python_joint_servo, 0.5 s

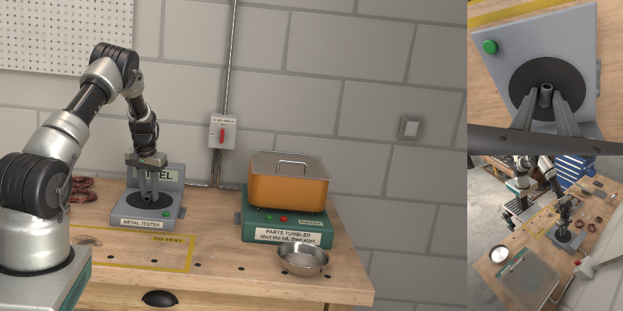R joints 18 50 11 81 -19 35 23, 662 -131 61, 24 -9 -97, 35 94 0, 31. Torso joints 273. Camera -882 -362 695, 96 -2 -29, 1 -100 10
arm.servo_j([0.311, 0.880, 0.198, 1.422, -0.336, 0.613, 0.402])
arm.gripper.move(0.031)
torso.move(0.273)

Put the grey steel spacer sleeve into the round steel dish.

arm.servo_j([0.347, 0.818, 0.217, 1.444, -0.320, 0.651, 0.367])
arm.gripper.move(0.000)
